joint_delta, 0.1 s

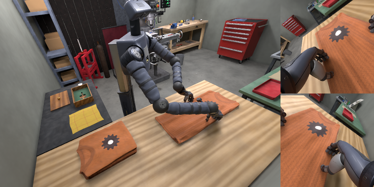R joints 39 30 -44 63 72 -52 -33, 612 -199 827, -8 9 -99, 74 68 0, 49, tips 15 15 124, 21 79 126, 4 79 125, -13 79 122, -27 81 110. L joints 53 2 -98 82 21 -98 133, 467 -40 827, 8 -9 -99, -74 -67 0, 49, tips 15 -14 124, 21 -79 125, 4 -79 126, -13 -80 122, -27 -82 109. Torso joints 796. Base. Camera 324 -927 1576, -24 77 -59, 97 23 -10

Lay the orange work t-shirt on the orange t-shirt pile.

R499496500490502504492501t500500500i500500500m500499500r500499500l500500500 L498499499494498504500499t500500500i500500500m500500500r500500500l500500500 B500500500
